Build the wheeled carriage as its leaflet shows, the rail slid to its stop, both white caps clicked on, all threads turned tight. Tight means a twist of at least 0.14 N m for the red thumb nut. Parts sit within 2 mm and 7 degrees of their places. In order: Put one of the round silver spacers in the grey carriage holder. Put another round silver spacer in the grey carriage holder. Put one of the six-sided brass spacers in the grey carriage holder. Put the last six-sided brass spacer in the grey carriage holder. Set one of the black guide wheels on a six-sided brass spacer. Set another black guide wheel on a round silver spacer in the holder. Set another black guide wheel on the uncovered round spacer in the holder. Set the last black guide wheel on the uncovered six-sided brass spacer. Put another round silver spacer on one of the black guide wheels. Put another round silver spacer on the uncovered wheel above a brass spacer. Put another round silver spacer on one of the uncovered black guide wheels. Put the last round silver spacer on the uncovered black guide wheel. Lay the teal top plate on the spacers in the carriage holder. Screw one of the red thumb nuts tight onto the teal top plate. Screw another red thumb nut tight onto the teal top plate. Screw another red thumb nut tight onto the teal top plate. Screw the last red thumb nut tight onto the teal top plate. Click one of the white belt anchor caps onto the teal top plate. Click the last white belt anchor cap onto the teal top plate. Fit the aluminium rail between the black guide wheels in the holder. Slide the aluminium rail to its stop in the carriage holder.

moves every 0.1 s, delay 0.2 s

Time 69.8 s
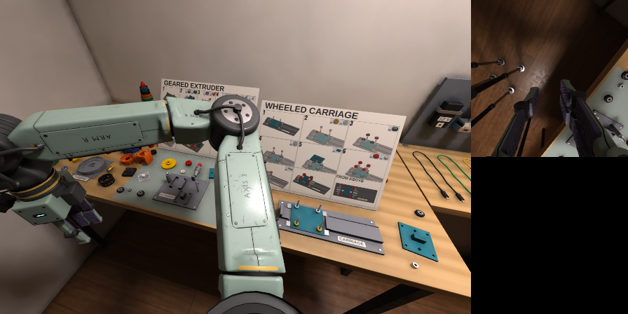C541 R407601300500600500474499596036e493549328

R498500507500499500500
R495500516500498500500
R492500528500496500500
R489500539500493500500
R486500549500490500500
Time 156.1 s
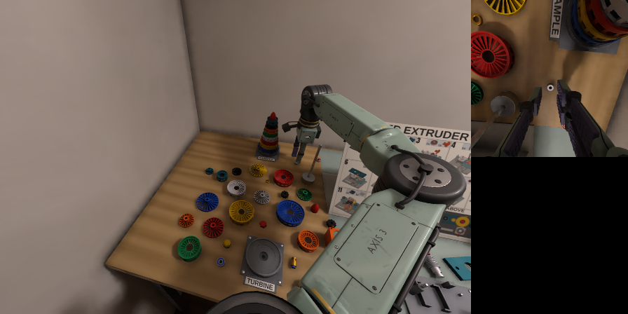C541 R557621387500600500515500599025e569562298

R500508501
hold
hold
R500500500500500500483
hold
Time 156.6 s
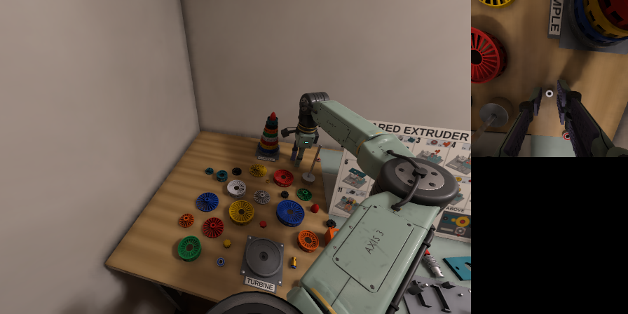C541 R557625388500600500515500599025e569564298

hold
hold
hold
hold
R500500500500500500497
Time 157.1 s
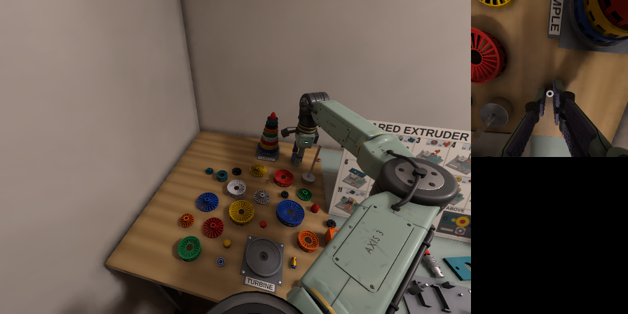C541 R557625388500600500515500599011e569564298

R500500500500500500497
R500500500500500500497
R500500500500500500497
R500500500500500500497
R500500500500500500497
R500500500500500500497
R500500500500500500497
R500500500500500500497
R500500500500500500497
R500498500500500500497
R500491500500500500497
R500480499500500500497
R500464499500500500504
R500450499
R500440498500501500500
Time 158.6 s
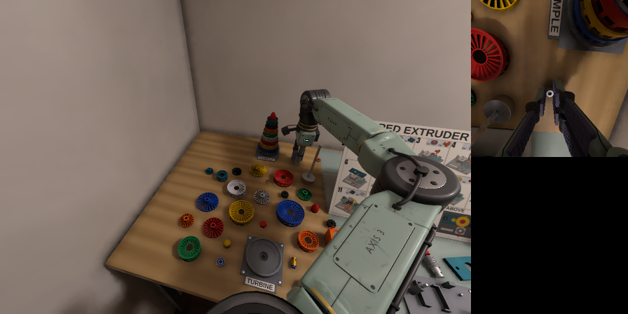C541 R557620387500600500515500599011e569560297

R499435497
R500431494500501500500
R500433490499501500500
R501440480499502500500
R501449468500502500500
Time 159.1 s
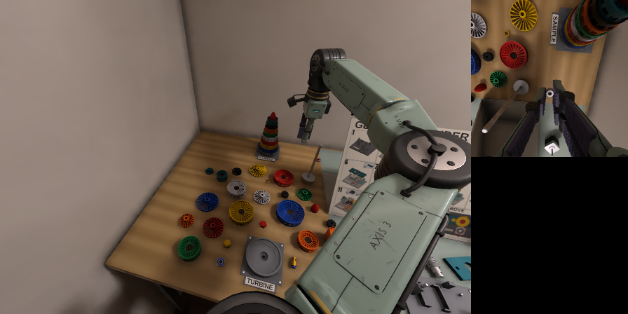C541 R558588385500600501517499599011e563545297

R504474451500502500500
R508499440
R514519437499502500500
R519527438499502501500
R523531442499502501500
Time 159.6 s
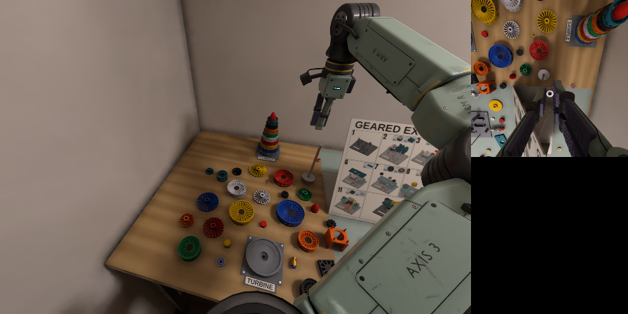C541 R560573364501600501520499598011e573538274

R529532444499502501500e519513440
R534532447
R538531450499501501500
R538529458
R535527466499501500500
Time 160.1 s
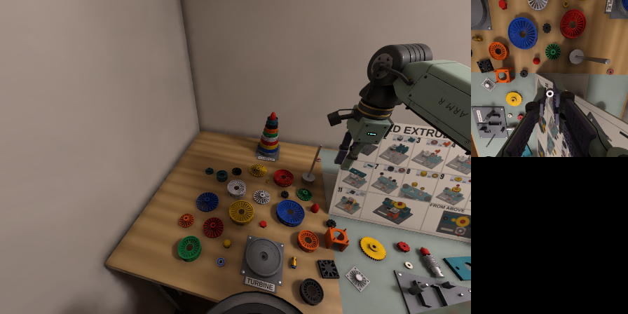C541 R574588335500600501522499597011e583545244

R524523477
R514519487
R506511495
R502504498
R500500500
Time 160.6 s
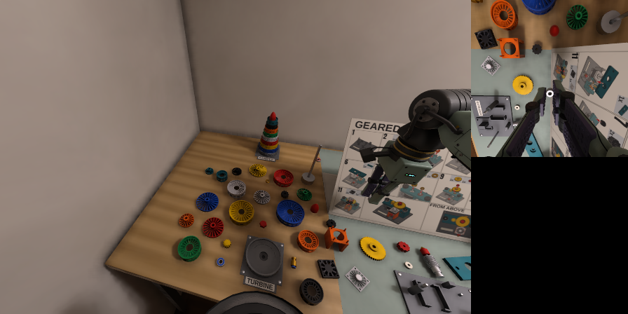C541 R587600322500600500523500597011e585552232

hold
hold
B500498500
B499496500
B498492500
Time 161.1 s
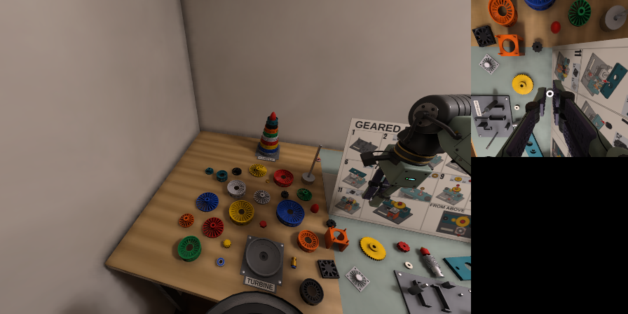C541 R587600322500600500523500597011e585552232

B497489500
B496486500
B495484500
B494481500
B494477500
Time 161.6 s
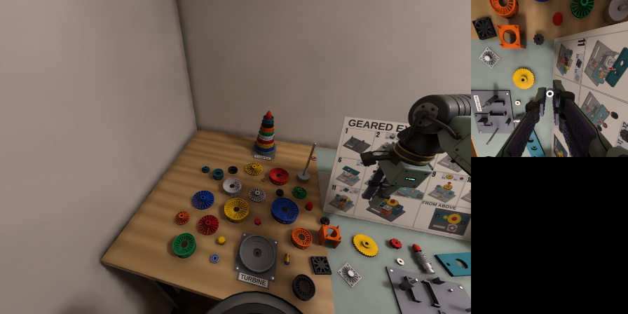C541 R587600322500600500523500597011e585552232

B494475500
R500500500 B493472500
B491470500
B490467500
B490464500
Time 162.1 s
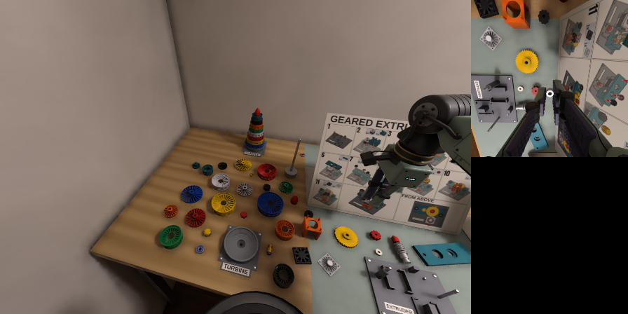C541 R587600322500600500523500597011e585552232

B490462500
B490460500
B489460500
B488458500
B488457500
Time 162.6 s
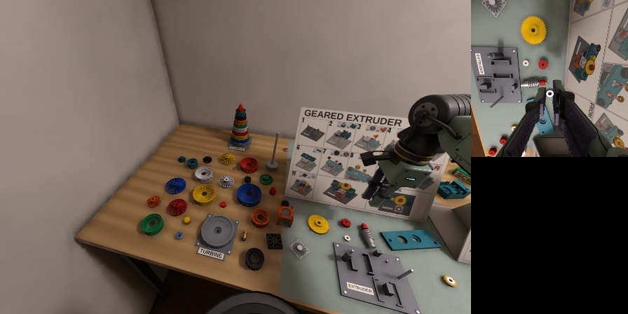C541 R587600322500600500523500597011e585552232

B488455500
B488453500
B487452500
B487452500
B486452500
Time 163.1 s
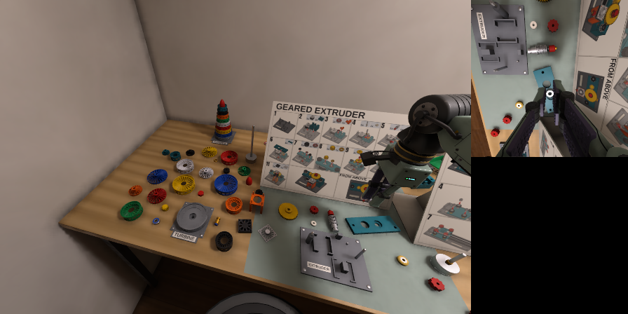C541 R587600322500600500523500597011e584552232

B487452500
B487451500
B487452500
B487453500
B487454500
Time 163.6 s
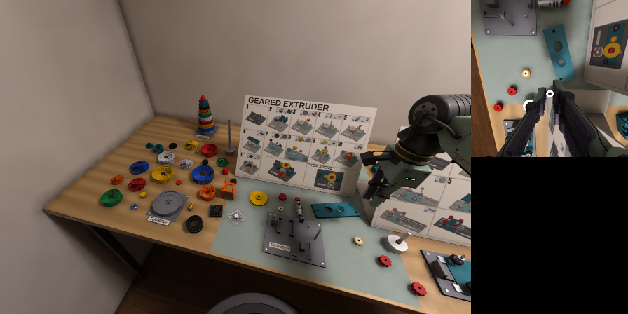C541 R587601322500600500523500597011e584552232

B487454500
B488455500
B488457500
B489458500
B489460500
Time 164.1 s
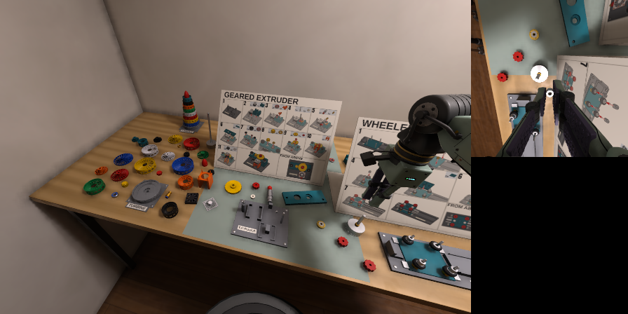C541 R587600322500600500523500597011e584552232

B489461500
B490463500
B491465500
B491467500
B491469500
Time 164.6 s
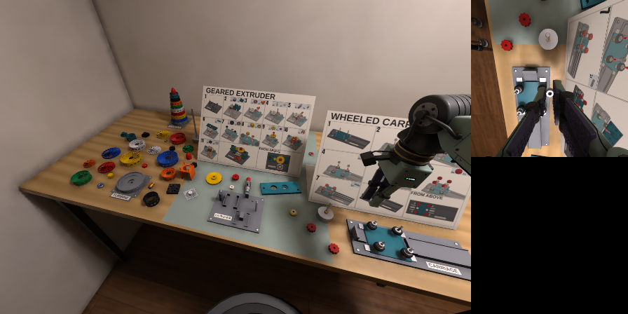C541 R587600322500600500523500597011e585552232

B492472500
B493475500
B494478500
B495480500
B496483500
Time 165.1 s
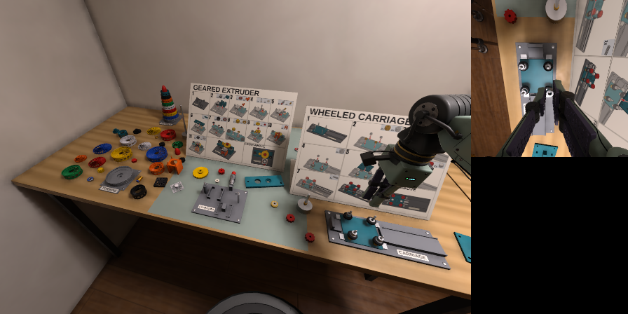C541 R587600322500600500523500597011e584552232

B496486500
B497490500
B498493500
hold
hold
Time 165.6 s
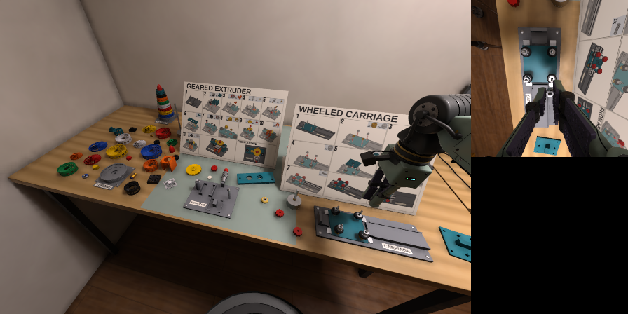C541 R587600322500600500523500597011e584552232

hold
R499504501
R499510502
R498518503
R498522503
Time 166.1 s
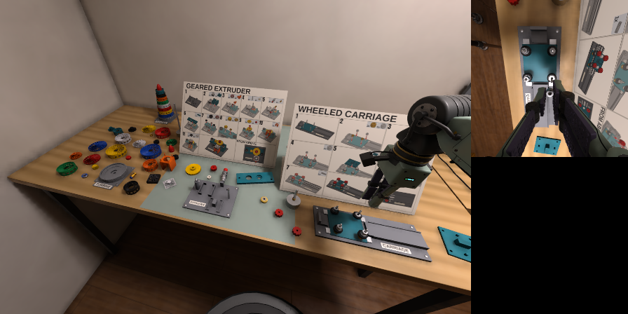C541 R587602322500600500523500597011e585553233

R498520501
R499515500
R500507500
hold
R500500500
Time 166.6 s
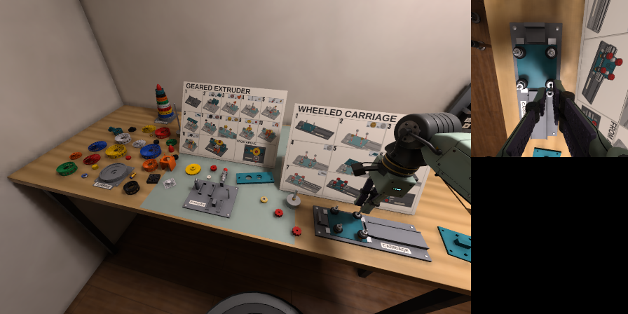C541 R586611323500600500523500597011e586557233

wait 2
R500501501
R501502502
R501503501
R500504500
R500505500
R500506500
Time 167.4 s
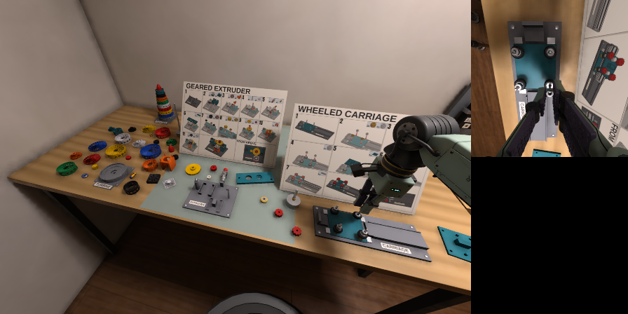C541 R587612323500600500523500597011e586557233

R500506500
R500505500
R500505500
R500505500
R500506500
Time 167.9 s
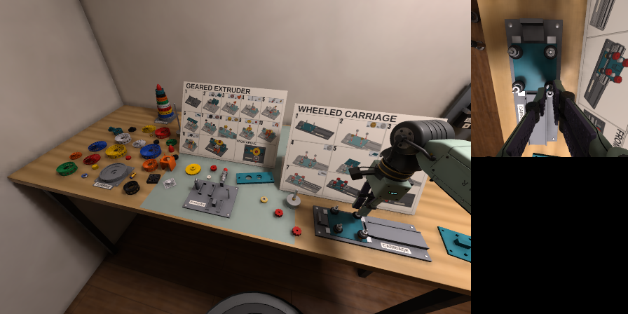C541 R587614323500600500523500597011e586559233

R500505500
R500505500
R500505500
R500504500
hold
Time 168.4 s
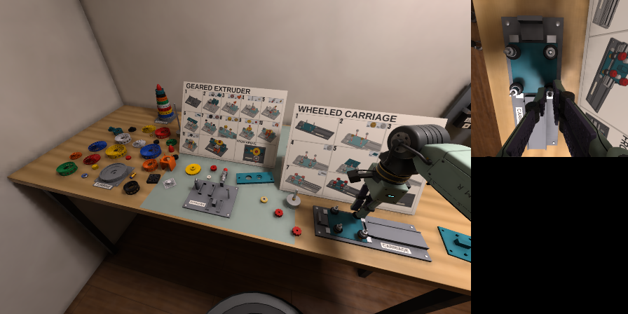C541 R587617323500600500523500597011e587560233

hold
R500501500500500500510
R500501500500500500508
hold
hold
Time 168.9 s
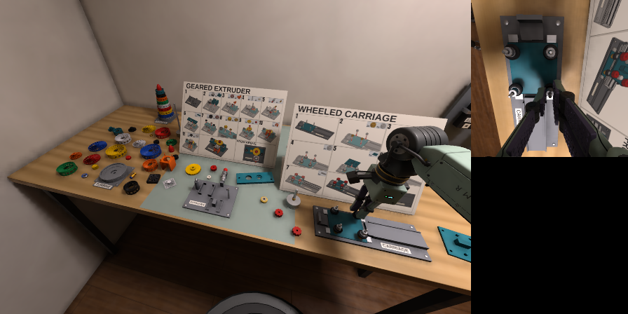C541 R587618323500600500523500597015e587560233

R500495500
R500487500
R505475499500501500507
R514464496
R530463491500503500500
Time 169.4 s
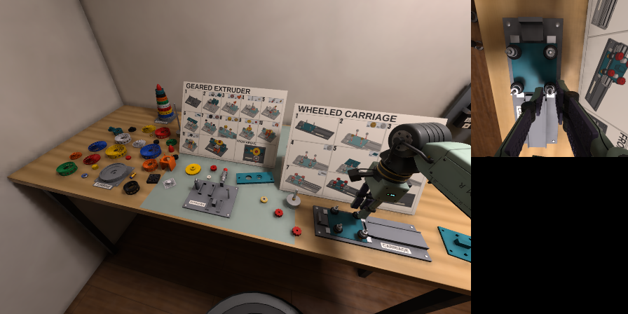C541 R587613323500600500524500597019e586558233

R547474486500504500500
R559488482500505500500
R565496481500505500500
R566500480500506500500
R565501481500506499500
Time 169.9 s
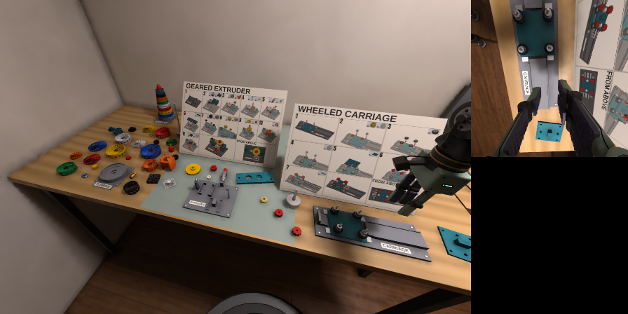C541 R611601316500600500530500595028e585555231

R565503481499506499500
R564507481499505499500
R557517483500505499500
R546531486500504499500
R529536492
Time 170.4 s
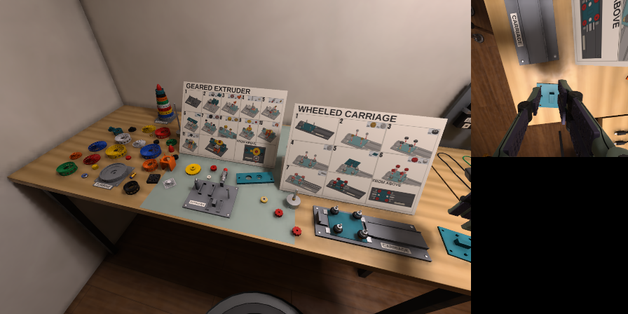C541 R643604306499600500540500592028e587559238

R514531497500501498500
R505520500
R501510500
hold
hold
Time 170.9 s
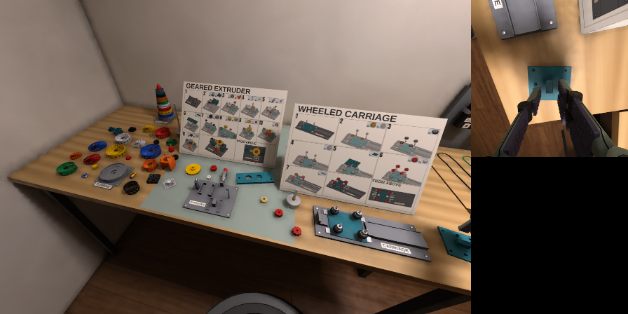C541 R651616304500600500542500591028e588565240

hold
R500506500
R499513500
R499517499
R500515500
R500509500
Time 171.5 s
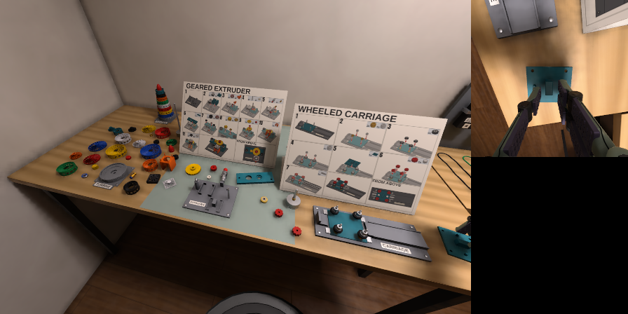C541 R651620304500600500542500591028e589567239

hold
hold
R500500500500500500480
hold
hold
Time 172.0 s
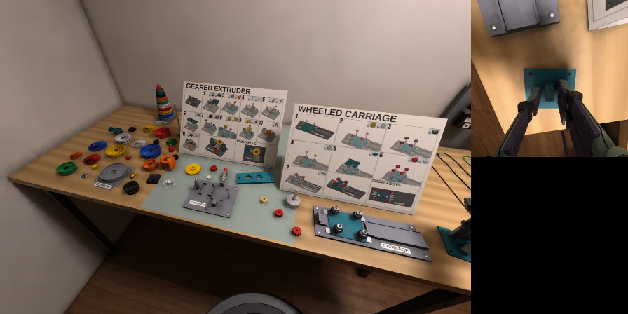C541 R651623304500600500542500591028e589569239

hold
hold
hold
hold
hold
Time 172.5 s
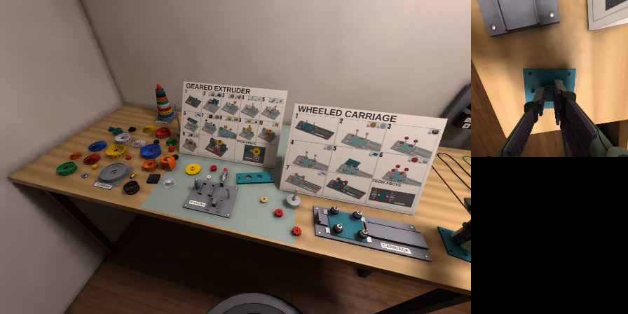C541 R651623304500600500542500591014e589569239

R500492500
R500481500500501500500
R497465501500506500500
R491455502500512500500
R477451503499519500500
R462455505500525501500
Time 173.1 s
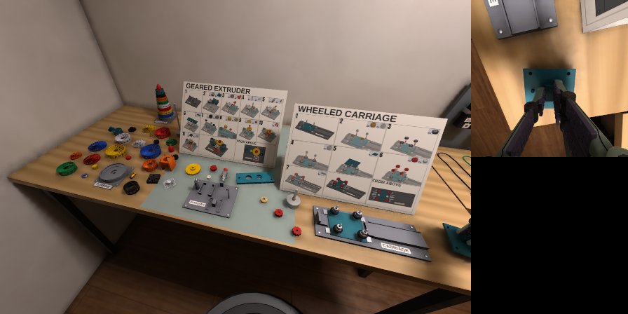C541 R650614304500600500547500588013e588562239

R448472508500529501500
R439487509500532501500
R434497509500535501500
R434500509500536501500
R434501509500536501500
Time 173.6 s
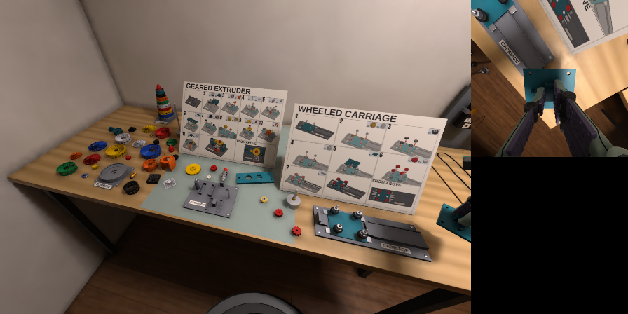C541 R627598308501600500582499557013e584552228

R434501510500535502500
R433502510501533502500e496494494
R435504509501529501500e498497498
R442513508500524501500e503507502
R452520507500519501500e507514505
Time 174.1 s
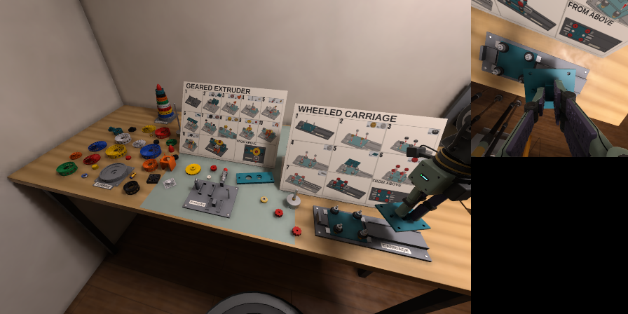C541 R593598312501600500600499499013e581546223

R469524505500511501500
R486521503500505501500
R496513501
hold
hold
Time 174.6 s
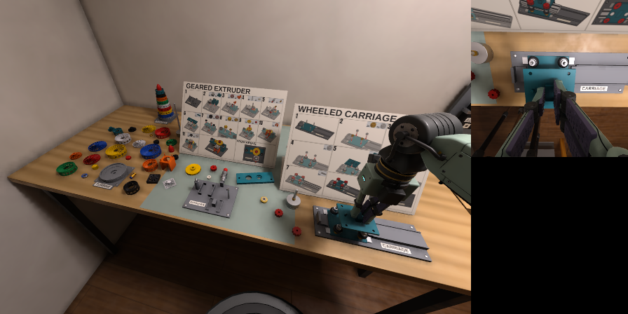C541 R576608315500600499597500476013e583551225

hold
R500500501
R501500503
R501500505
R502500506
R501501506
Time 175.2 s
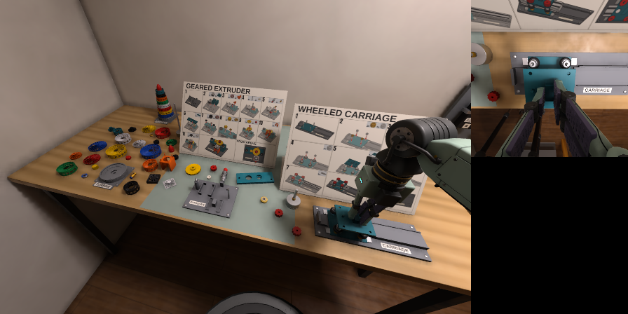C541 R576608315500600500597500476013e583551226

R502501506
R501502504
R501503502
R500505500
R499505500
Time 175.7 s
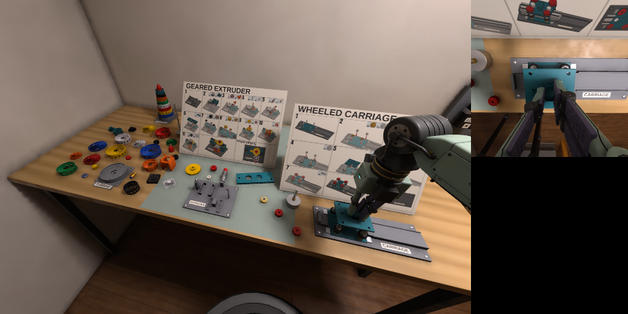C541 R577609318500600499597500476013e584552228

R499505500
R500505500
R501504500
R501502501
R500500501
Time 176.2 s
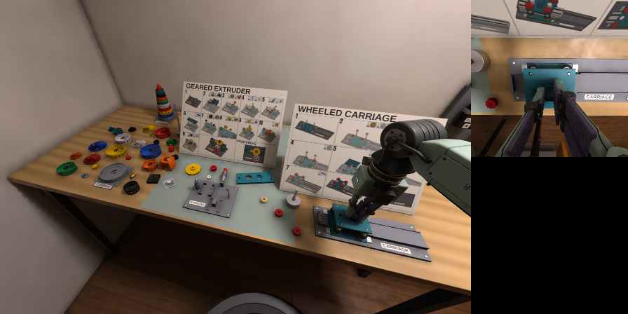C541 R577612318500600500597500476013e584553228

hold
R499500500
R499501499
hold
R501501499
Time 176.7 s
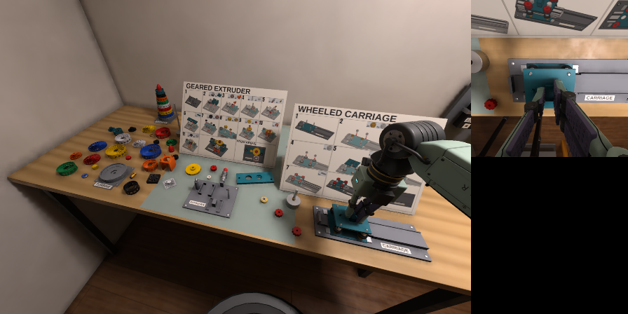C541 R577612318500600500597500476013e584553228

hold
hold
R501501501
hold
R500501501
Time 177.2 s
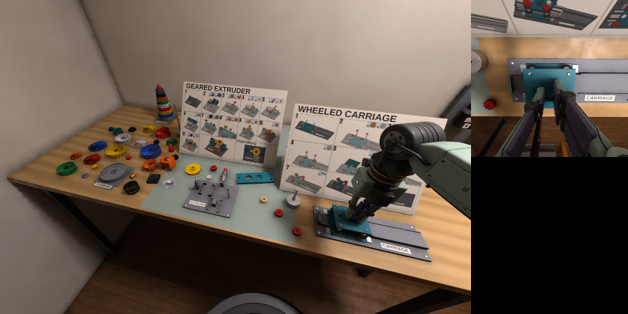C541 R577612318500600500597500476013e584553228

hold
R499501500
hold
hold
hold
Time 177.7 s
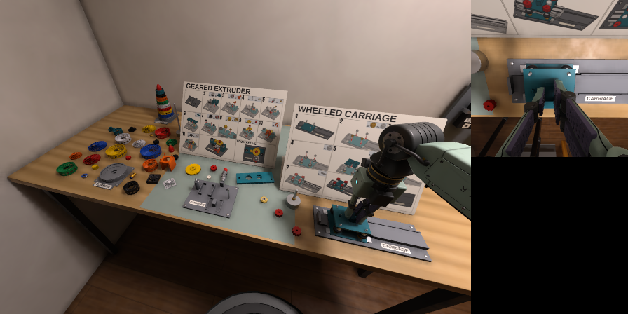C541 R577613318500600500597500476013e584553228

R500500500500500500510
R500500500500500500507
hold
hold
R500496500500500500515
R500489500500499500500
